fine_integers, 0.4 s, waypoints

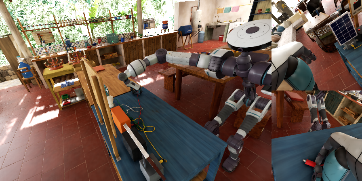R 663 -629 -2, -11 -11 -99, -61 79 -2, 0, tips 24 44 133, 28 65 135, 9 53 85. L 657 356 381, 0 0 -100, -100 0 0, 119, tips 21 14 152, 30 -130 154, 6 -130 154. Base. Camera 1157 395 676, -37 -79 -48, -87 48 -11
66305,-62928,-153,9701,-28389,1086,0,2386,4417,13301,2780,6472,13540,884,5341,8543,65723,35582,38132,-22214,22201,-22,11900,2149,1367,15190,2991,-12962,15359,582,-13012,15448,0,0,0

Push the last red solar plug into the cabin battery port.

66851,-61089,1996,10772,-28074,1271,0,2509,4826,13173,2856,6151,13316,882,5457,8371,65755,35561,38120,-22214,22202,-17,11900,2148,1367,15190,2991,-12962,15359,582,-13012,15448,-10,1,1
